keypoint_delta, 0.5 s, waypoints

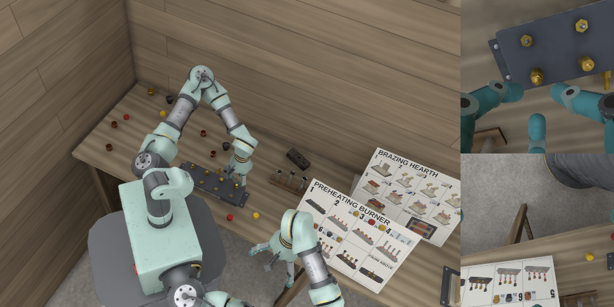R 257 1074 384, 0 100 0, -35 0 94, 142, tips 0 -82 147, 71 41 147, -71 41 147. L 158 1265 785, 0 100 0, -98 0 17, 30, tips 0 23 146, 20 -12 146, -20 -12 147. Base. Camera 2232, 8 81 58, 99 -10 0

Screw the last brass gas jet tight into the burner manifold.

R499500501500499500500499500 L500500500494500501502501500t500500500i500500500m500500500 B463544590
